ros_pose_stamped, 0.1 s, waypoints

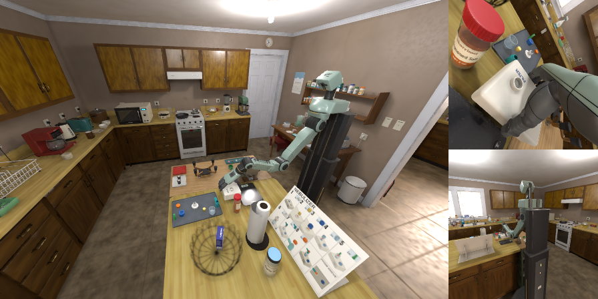R 784 32 997, -5 -31 -95, 100 6 -7, 115, tips 30 -15 146, 26 133 143, 5 129 150, -16 127 145. Base. Camera 1090 860 1822, -26 -83 -49, -96 29 1
pose: {position: {x: 0.7841, y: 0.0324, z: 0.9969}, orientation: {x: 0.672, y: 0.723, z: -0.134, w: 0.088}}
gripper: {position: 0.1152}
thumb: {thumb_x: 0.0298, thumb_y: -0.0146, thumb_z: 0.1464}
index: {index_x: 0.0263, index_y: 0.1331, index_z: 0.1431}
middle: {middle_x: 0.0052, middle_y: 0.1289, middle_z: 0.1498}
ring: {ring_x: -0.0161, ring_y: 0.1269, ring_z: 0.1452}
base: {forward: 0.0000, left: 0.0000, turn_left: 0.000}

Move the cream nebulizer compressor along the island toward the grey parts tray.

pose: {position: {x: 0.8002, y: 0.0299, z: 0.9979}, orientation: {x: 0.670, y: 0.726, z: -0.124, w: 0.096}}
gripper: {position: 0.1111}
thumb: {thumb_x: 0.0223, thumb_y: 0.0166, thumb_z: 0.1495}
index: {index_x: 0.0261, index_y: 0.1093, index_z: 0.1497}
middle: {middle_x: 0.0052, middle_y: 0.1103, middle_z: 0.1509}
ring: {ring_x: -0.0163, ring_y: 0.1191, ring_z: 0.1466}
base: {forward: 0.0002, left: 0.0000, turn_left: -0.001}
